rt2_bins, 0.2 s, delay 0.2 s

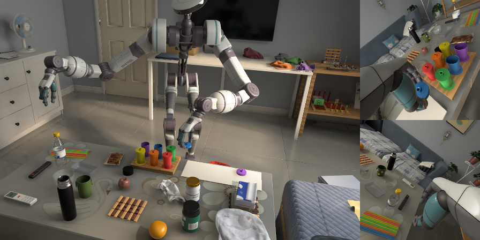R 520 -852 354, 7 -1 -100, 96 -25 7, 27, tips 21 25 153, 22 90 154, 9 54 93. L 695 -22 162, 1 0 -100, -71 71 0, 52, tips 21 -19 153, 30 -92 155, 6 -91 154. Camera 2145 -167 967, -91 7 -41, 6 100 3

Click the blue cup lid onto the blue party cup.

0 128 128 128 128 128 128 198 128 128 128 128 128 128 128 128 128 115 94 128 126 129 108 176 128 128 128 128 128 128 128 128 128
